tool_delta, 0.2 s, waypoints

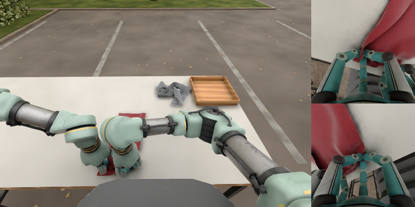R -100 566 225, -1 100 0, 41 0 -91, 4, tips 0 -9 143, 7 5 143, -9 7 144. L -201 566 230, 0 100 0, 58 0 81, 1, tips 0 10 143, 7 -3 143, -8 -4 143. Base. Head 0 45. Camera 1398, 0 71 71, 100 0 0

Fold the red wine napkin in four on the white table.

R500500500500499500496t500507497i490494494m512492494 L501501497499500499499t500494497i488507493m512506493 B500500500 E500500
